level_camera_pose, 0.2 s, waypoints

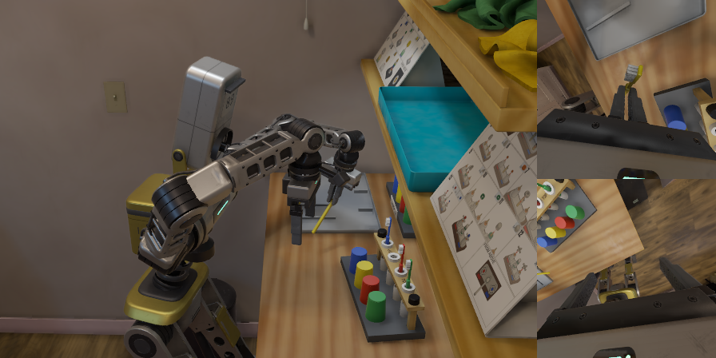R 72 701 1153, 0 100 0, -29 0 -96, 110. L 190 922 1665, -21 97 11, 79 24 -56, 8. Base. Camera 1932, 0 46 89, 100 1 0
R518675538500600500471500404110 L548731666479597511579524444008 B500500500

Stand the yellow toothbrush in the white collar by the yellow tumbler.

L556722650500597524567517428005
